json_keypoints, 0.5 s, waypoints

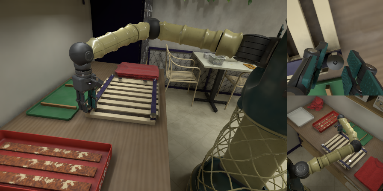R 739 -610 64, 0 0 -100, 98 19 0, 36. Base. Camera 971 -38 457, -62 -61 -49, -73 68 8
{"arm": {"points": [738.8, -610.5, 184.3, 711.3, -615.6, 64.3, 766.6, -604.9, 64.4]}, "base": [0.0, 0.0, 0.000]}

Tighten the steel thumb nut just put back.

{"arm": {"points": [739.1, -610.3, 182.5, 721.4, -604.6, 62.5, 757.2, -615.2, 62.5]}, "base": [-0.1, 0.0, 0.000]}
